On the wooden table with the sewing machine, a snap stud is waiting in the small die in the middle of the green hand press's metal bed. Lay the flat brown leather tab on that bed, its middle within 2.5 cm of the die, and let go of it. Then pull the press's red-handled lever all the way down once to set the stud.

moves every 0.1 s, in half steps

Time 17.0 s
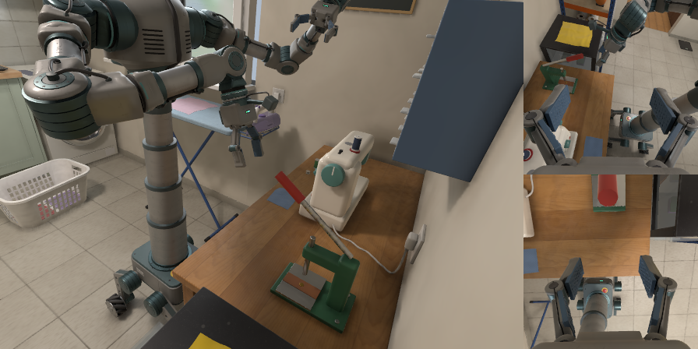C530 R500576403531593481447500415070e421540365 L535509470453547425412485546096e531538561

hold
hold
hold
hold
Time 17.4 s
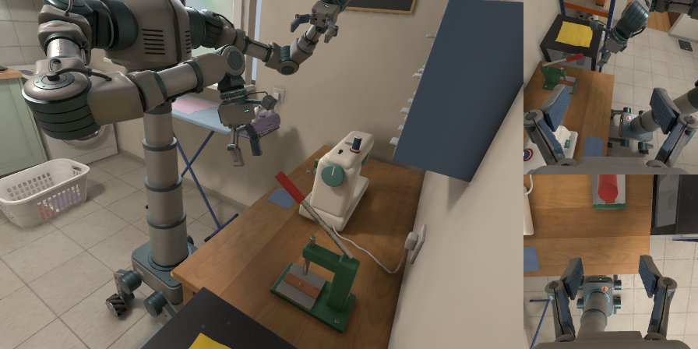C530 R499576403530593481446500416070e421540365 L535510470453547425412485546096e531538561

hold
hold
hold
hold
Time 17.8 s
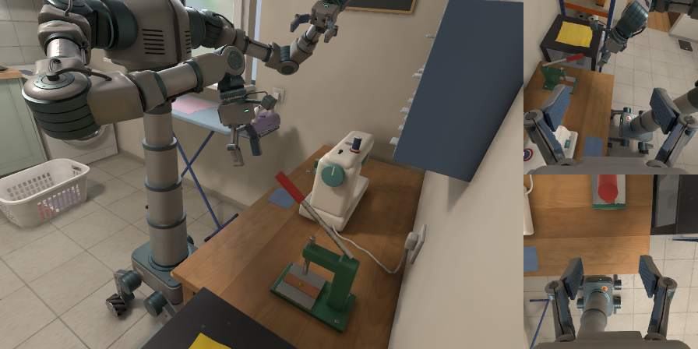C530 R499576404530593481447500416070e421540365 L535509470453547425412485546096e531538561

hold
hold
hold
hold
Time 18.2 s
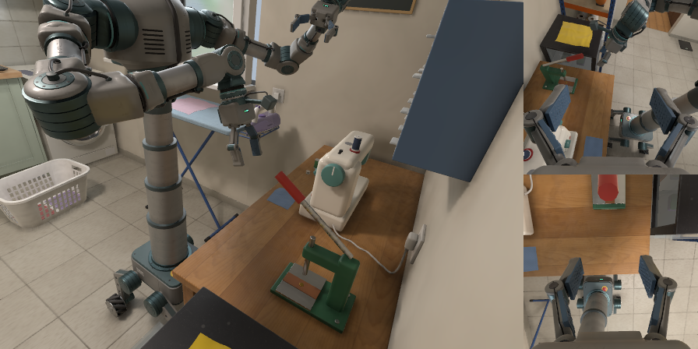C530 R499576404530593481447500416070e421540365 L535509470453547425412485546096e531538561

done
